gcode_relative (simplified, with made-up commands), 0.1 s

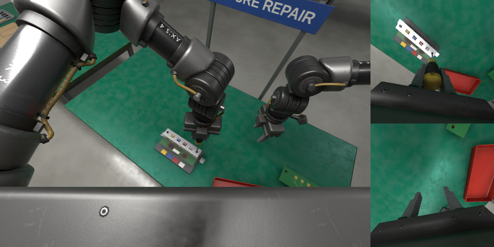R 400 -298 962, 0 0 -100, -100 0 0, 55. L 360 -53 1012, 0 0 -100, -13 -99 0, 33. Base. Head 0 60. Camera 117 0 1528, 50 0 -87, 0 -100 0

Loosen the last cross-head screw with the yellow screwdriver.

T2 G91 G1 X0.0 Y0.0 Z0.0 A0.2 B0.0 C-11.8 S0.0
